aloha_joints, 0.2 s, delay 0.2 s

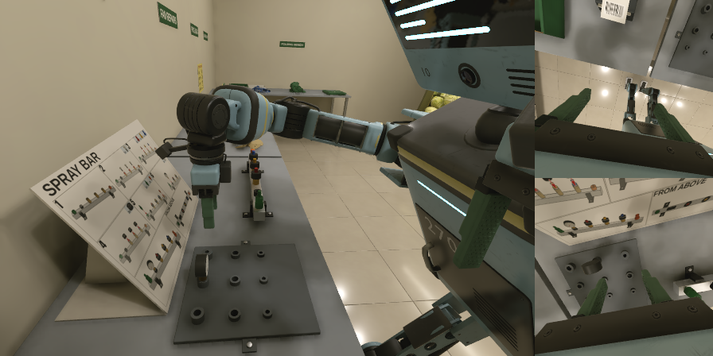R joints 128 24 -84 78 95 -101 55, 581 -135 994, 0 -1 -100, 0 -100 1, 60. L joints 154 56 -76 124 132 -112 79, 316 245 1148, 0 0 -100, 0 -100 0, 110. Torso joints 368. Base. Camera 521 351 1303, -11 -90 -42, -99 10 4
[2.686, 0.979, -1.321, 2.159, 2.310, -1.957, 1.376, 1.00, 2.227, 0.424, -1.467, 1.364, 1.658, -1.761, 0.954, 0.55, 0.368, 0.000, 0.000, 0.000]

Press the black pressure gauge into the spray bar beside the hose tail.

[2.688, 0.975, -1.320, 2.156, 2.312, -1.957, 1.378, 1.00, 2.202, 0.228, -1.488, 1.188, 1.628, -1.714, 0.968, 0.55, 0.367, 0.000, 0.000, 0.000]
